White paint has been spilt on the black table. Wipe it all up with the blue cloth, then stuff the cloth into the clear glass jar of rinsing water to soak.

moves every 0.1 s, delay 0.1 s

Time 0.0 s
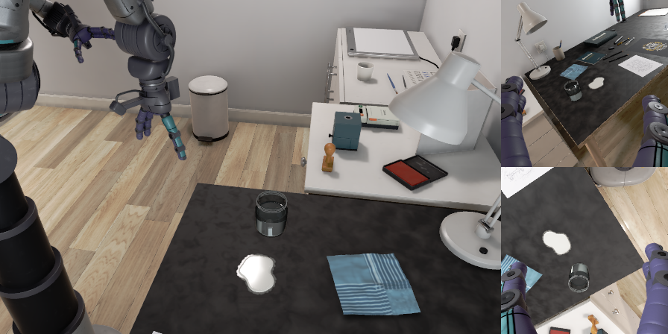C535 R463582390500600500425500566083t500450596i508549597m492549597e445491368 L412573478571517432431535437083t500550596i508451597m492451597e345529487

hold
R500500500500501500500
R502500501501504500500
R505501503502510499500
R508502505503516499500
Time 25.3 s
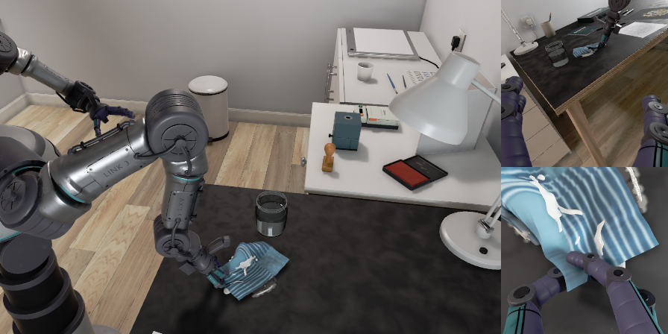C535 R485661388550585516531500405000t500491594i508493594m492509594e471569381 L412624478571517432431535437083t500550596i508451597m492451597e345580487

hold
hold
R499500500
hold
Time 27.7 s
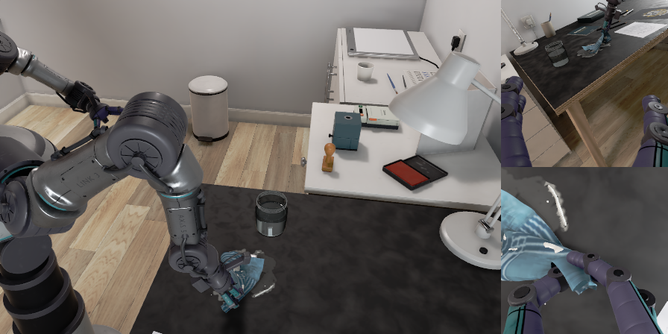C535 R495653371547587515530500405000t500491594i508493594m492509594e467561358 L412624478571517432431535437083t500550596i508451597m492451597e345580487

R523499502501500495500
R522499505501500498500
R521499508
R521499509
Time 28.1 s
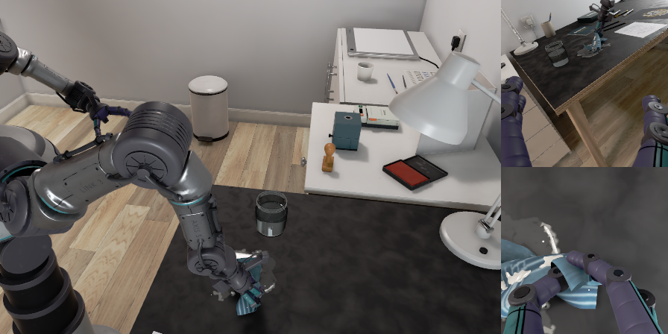C535 R504653373550585516530500405000t500491594i508493594m492509594e469564359 L412624478571517432431535437083t500550596i508451597m492451597e345580487

R521499511
R519499513
R517499515
R515499517
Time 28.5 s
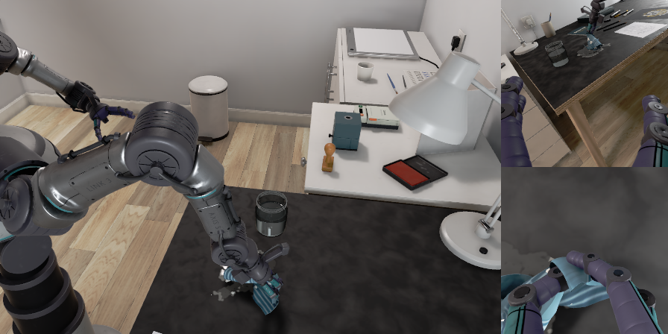C535 R513653378550585516530500405000t500491594i508493594m492509594e471565363 L412624478571517432431535437083t500550596i508451597m492451597e345580487

R513500519
R512500520
R509500521
R505499522
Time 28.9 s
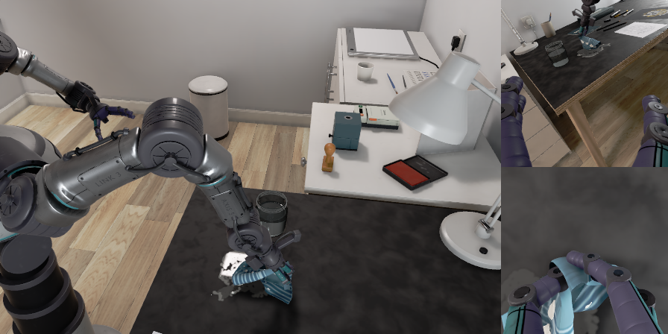C535 R518653387550585516530500405000t500491594i508493594m492509594e472567371 L412624478571517432431535437083t500550596i508451597m492451597e345580487

R500500523
R497500523
R494500521
R490499520
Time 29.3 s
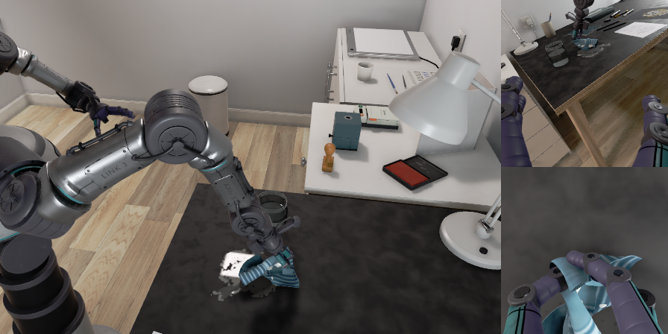C535 R517653397550585516530500405000t500491594i508493594m492509594e471568380 L412624478571517432431535437083t500550596i508451597m492451597e345580487

R486499518
R483500515
R480500511
R479499509e490494516
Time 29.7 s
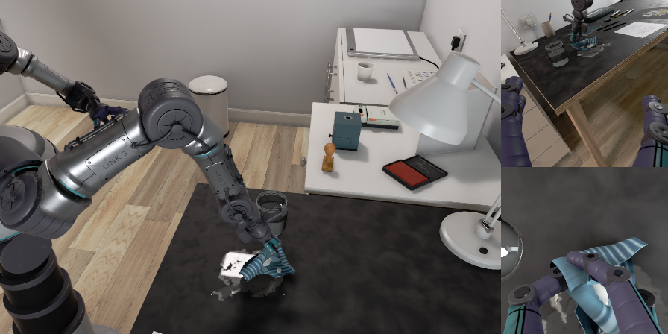C535 R509653404550585516530500405000t500491594i508493594m492509594e467566387 L412624478571517432431535437083t500550596i508451597m492451597e345580487

R478499509
R478500508
R479500509
R479500510
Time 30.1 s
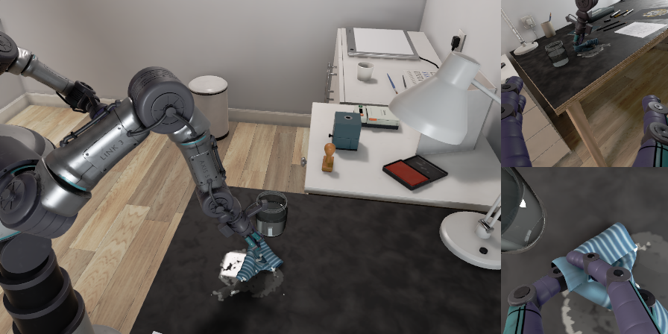C535 R501653407550585516530500405000t500491594i508493594m492509594e463564394 L412624478571517432431535437083t500550596i508451597m492451597e346579487

R480500511
R480500512
R480500511
R479499508
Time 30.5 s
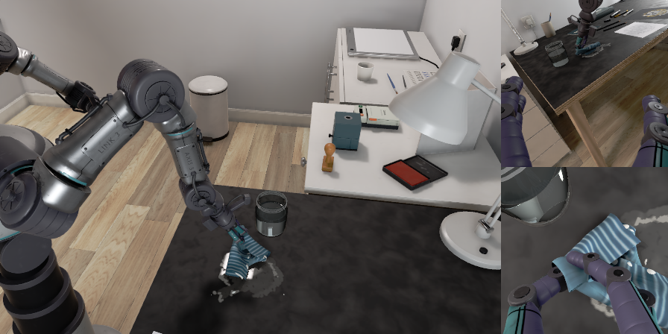C535 R491653412550585516530500405000t500491594i508493594m492509594e458563400 L412624478571517432431535437083t500550596i508451597m492451597e346579487

R478499504
R478500499
R478500493
R480499489500500501500
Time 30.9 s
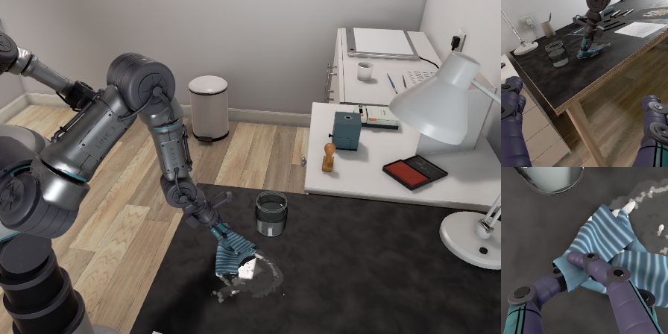C535 R483653412550585516530500405000t500491594i508493594m492509594e454561402 L412624478571517432431535437083t500550596i508451597m492451597e346579487

R483499485498500506500
R486500482496500511500
R490500480496500513500
R494499478496500514500
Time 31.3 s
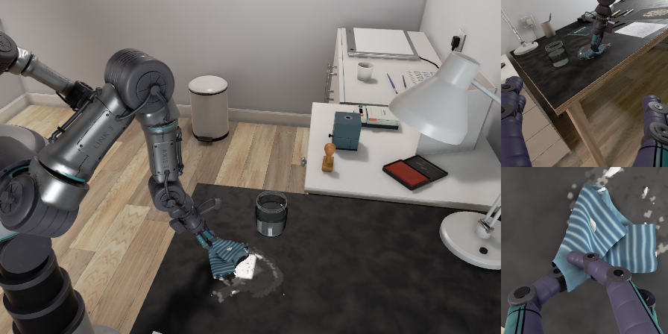C535 R476653405539591513530500405000t500491594i508493594m492509594e456558397 L412624478571517432431535437083t500550596i508451597m492451597e346579487

R498499477496500512500
R501499477497500509500
R505500478
R508500479
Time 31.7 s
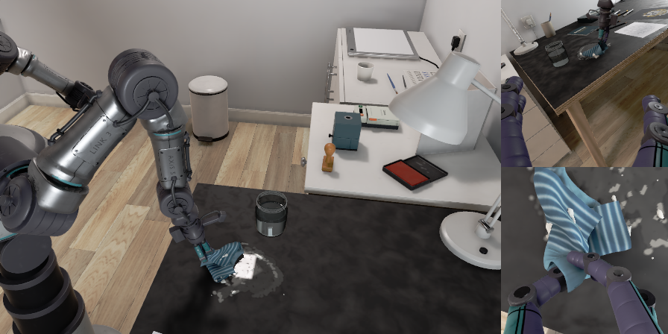C535 R477653395526596509530501405000t500491594i508493594m492509594e460556388 L412624478571517432431535437083t500550596i508451597m492451597e346579487

R511500480500500499500
R513500481501500497500
R516500484502500493500
R519500487503500490500
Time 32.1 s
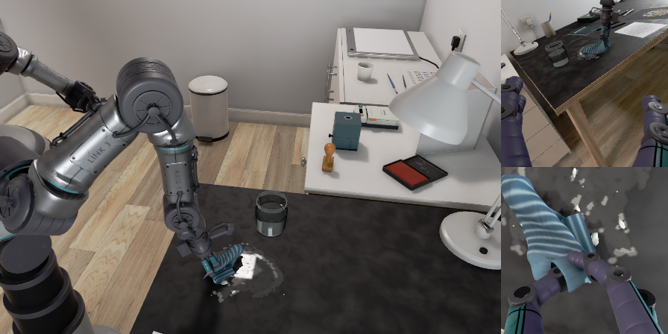C535 R482653387531595510530501405000t500491594i508493594m492509594e464557379 L412624478571517432431535437083t500550596i508451597m492451597e346579487

R520500490504500488500e507506487
R520500492504500487500e507508489
R518500494503500489500
R514499496502500491500
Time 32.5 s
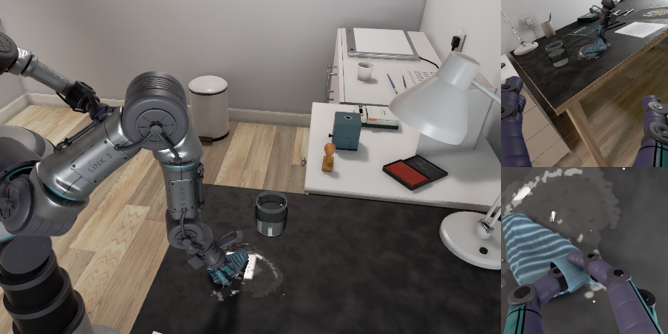C535 R491653383547587515531500405000t500491594i508493594m492509594e467560373 L412624478571517432431535437083t500550596i508451597m492451597e345580487

R507499497
R502500499
hold
hold
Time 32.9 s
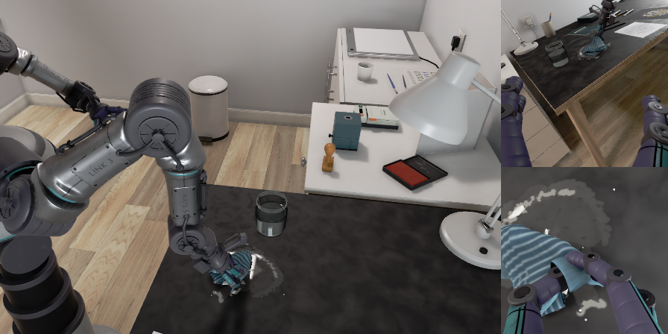C535 R493653383550585516530500405000t500491594i508493594m492509594e468561372 L412624478571517432431535437083t500550596i508451597m492451597e345580487

hold
hold
hold
hold
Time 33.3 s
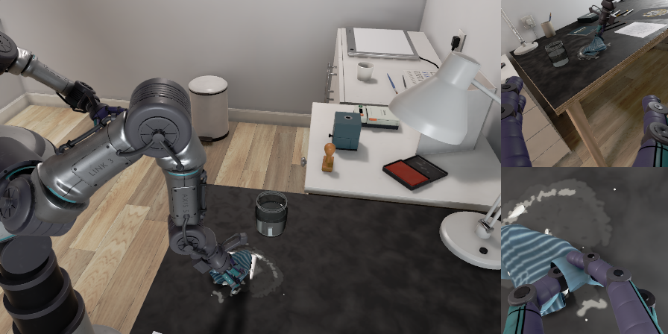C535 R493653383550585516530500405000t500491594i508493594m492509594e468561372 L412624478571517432431535437083t500550596i508451597m492451597e345580487

hold
hold
R500499500501500500500
hold
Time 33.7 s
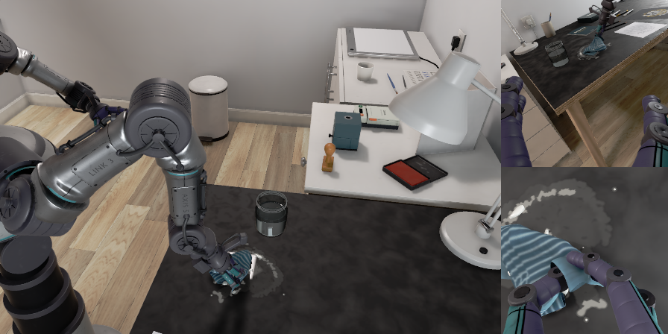C535 R493653383550585516530500405000t500491594i508493594m492509594e468561372 L412624478571517432431535437083t500550596i508451597m492451597e345580487

R500500500
hold
hold
hold
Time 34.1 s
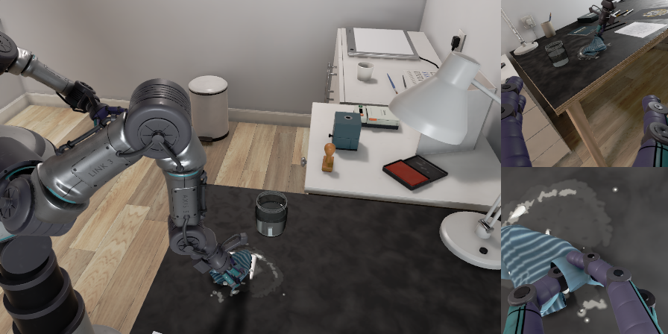C535 R493653383550585517530501405000t500491594i508493594m492509594e468561372 L412624478571517432431535437083t500550596i508451597m492451597e345580487

hold
hold
hold
hold
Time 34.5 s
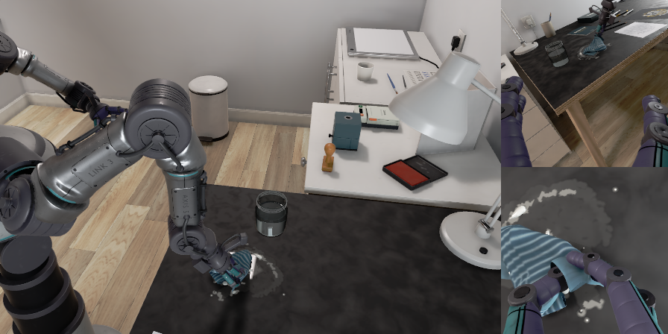C535 R493653383550585517530501405000t500491594i508493594m492509594e468561372 L412624478571517432431535437083t500550596i508451597m492451597e345580487

hold
hold
R505500499
R512500498
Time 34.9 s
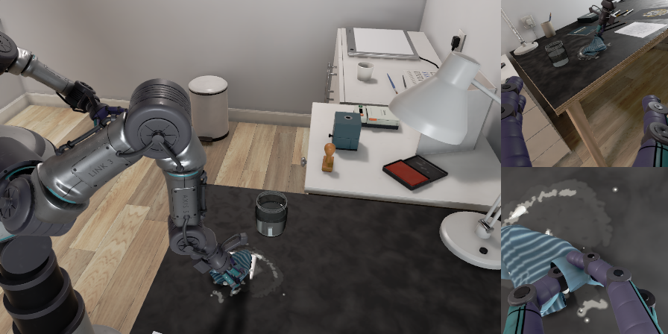C535 R493653383550585517530501405000t500491594i508493594m492509594e468561372 L412624478571517432431535437083t500550596i508451597m492451597e345580487

R518500497
R521500496500500499500
R522500497
R523501498
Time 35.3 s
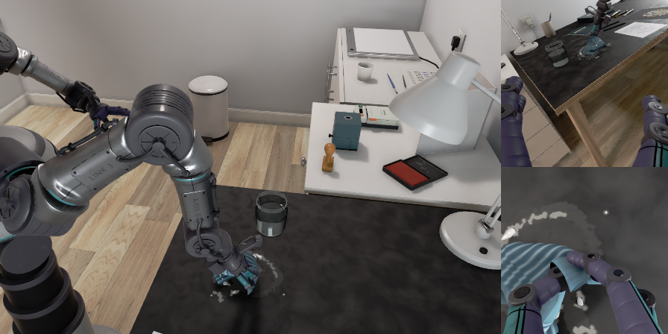C535 R502653382551585517531501405000t500491594i508493594m492509594e469563369 L412624478571517432431535437083t500550596i508451597m492451597e345580487

R523500499
R523500501
R523500503
R522500504
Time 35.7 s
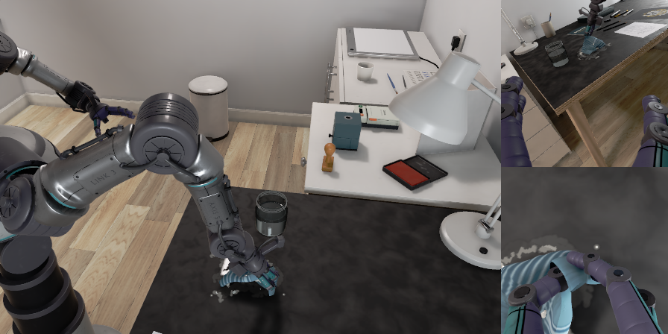C535 R512653382551585517531500405000t500491594i508493594m492509594e471565368 L412624478571517432431535437083t500550596i508451597m492451597e345580487

R521500506
R521500509
R519500512
R517499515
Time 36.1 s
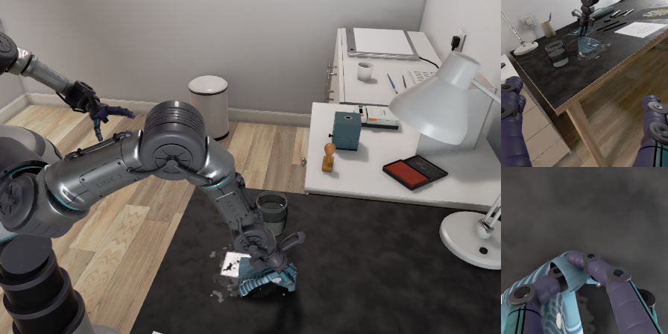C535 R521654386551585517530500405000t500491594i508493594m492509594e473569370 L412624478571517432431535437083t500550596i508451597m492451597e345580487

R514499518
R511500520
R505500521
R499500522
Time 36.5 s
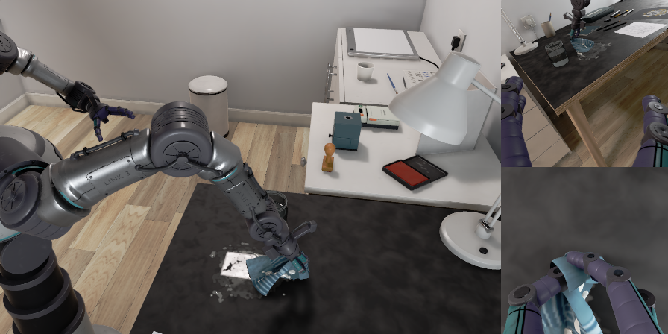C535 R525654394551585517530500405000t500491594i508493594m492509594e473572377 L412624478571517432431535437083t500550596i508451597m492451597e345580487

R492499520
R487499517
R483499515
R481500513
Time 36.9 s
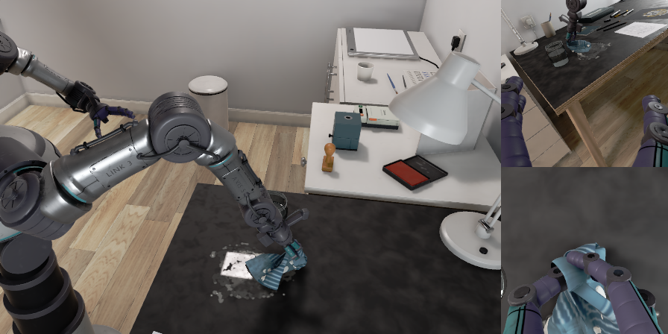C535 R521653402551585517530500405000t500491594i508493594m492509594e470570385 L412624478571517432431535437083t500550596i508451597m492451597e345580487

R479500510
R478500507
R478499505
R477499503
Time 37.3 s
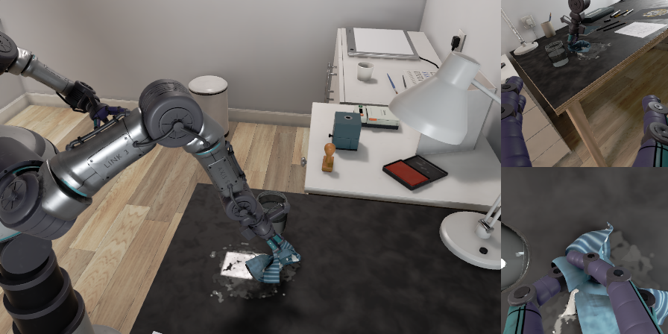C535 R511653405551585517530500405000t500491594i508493594m492509594e467567390 L412624478571517432431535437083t500550596i508451597m492451597e345580487

R477500503
R477500504e490495513
R478500506
R478500507
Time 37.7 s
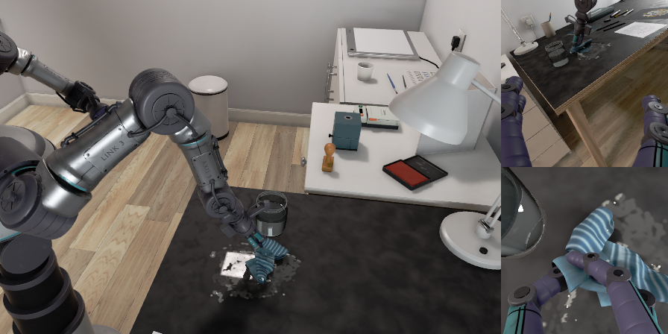C535 R502653407551585517530500405000t500491594i508493594m492509594e463565395 L412624478571517432431535437083t500550596i508451597m492451597e345579487

R478500508
R479499509
R479499509
R478500508
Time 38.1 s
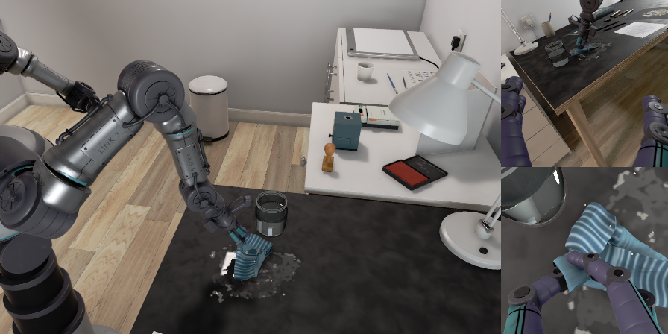C535 R493653411551585517530500405000t500491594i508493594m492509594e458563400 L412624478571517432431535437083t500550596i508451597m492451597e345580487

R477500506
R477499503
R477499500500500501500
R478499498
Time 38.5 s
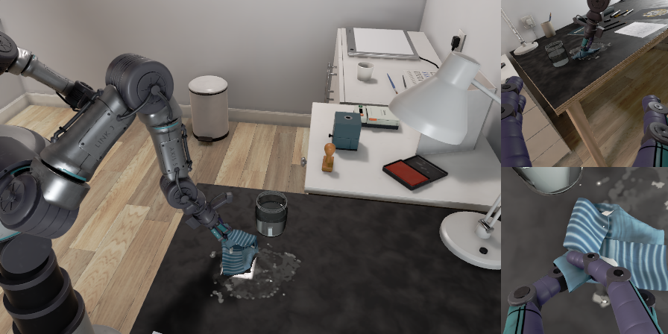C535 R483653412550585517530501405000t500491594i508493594m492509594e453562404 L412624478571517432431535437083t500550596i508451597m492451597e345580487

R479499494499500504500
R481499490497500508500
R484499486496500512500
R487499483495500516500
